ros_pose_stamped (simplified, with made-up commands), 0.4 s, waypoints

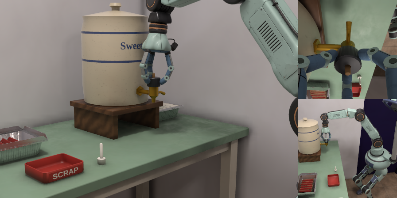R 469 -266 1017, 5 11 -99, -62 78 6, 36, tips 0 -26 146, 24 13 146, -23 12 146. Base. Camera 20 963 1202, 35 -92 -19, -94 -35 0
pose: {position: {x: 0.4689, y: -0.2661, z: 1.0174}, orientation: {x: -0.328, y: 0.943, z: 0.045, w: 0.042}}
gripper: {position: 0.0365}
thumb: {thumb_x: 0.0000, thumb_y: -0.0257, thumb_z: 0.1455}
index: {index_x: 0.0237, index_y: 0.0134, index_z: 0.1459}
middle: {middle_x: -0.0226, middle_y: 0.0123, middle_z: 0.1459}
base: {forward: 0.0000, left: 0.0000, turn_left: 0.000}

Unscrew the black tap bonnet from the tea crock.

pose: {position: {x: 0.4669, y: -0.2662, z: 1.0202}, orientation: {x: -0.332, y: 0.941, z: 0.045, w: 0.043}}
gripper: {position: 0.0380}
thumb: {thumb_x: 0.0000, thumb_y: -0.0280, thumb_z: 0.1456}
index: {index_x: 0.0258, index_y: 0.0145, index_z: 0.1460}
middle: {middle_x: -0.0248, middle_y: 0.0133, middle_z: 0.1460}
base: {forward: -0.0001, left: -0.0001, turn_left: 0.000}
